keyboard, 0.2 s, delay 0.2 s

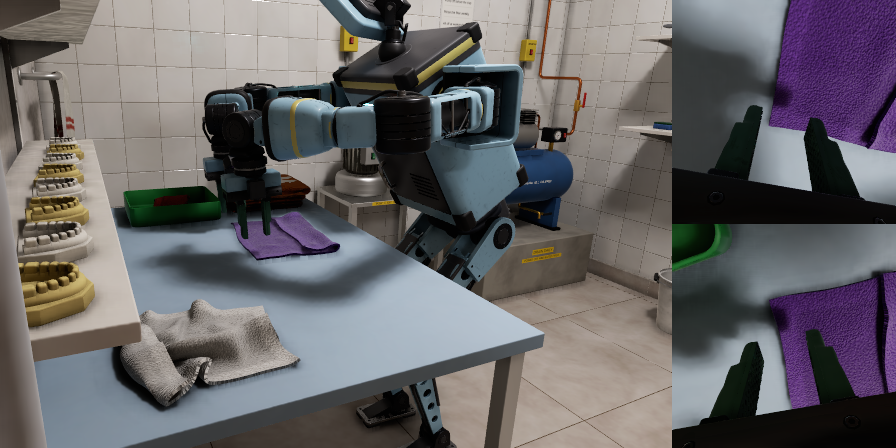R -240 313 1195, 8 100 4, 93 -9 37, 36. L -157 313 998, 7 100 3, 91 -7 41, 36. Base. Camera 1129, 1 28 96, 100 -3 0

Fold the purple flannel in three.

R> a1 f9 w1 L> f9
